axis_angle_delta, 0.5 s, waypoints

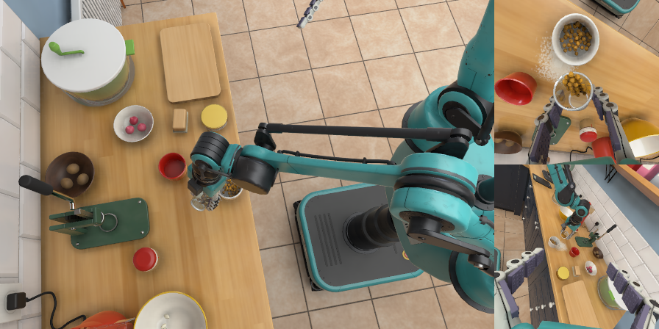R 409 -454 363, 61 67 -43, 79 -47 40, 116. L 652 -130 82, 20 14 -97, -60 80 0, 49. Camera 568 79 1015, -5 -29 -96, -98 17 0

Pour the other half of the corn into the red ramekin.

right position: 0.0 0.0 0.0; rotation: -0.87 -0.45 0.22 0.1
left position: 11.2 -7.4 1.2; rotation: -0.76 -0.64 -0.07 20.4; gripper: 4.0
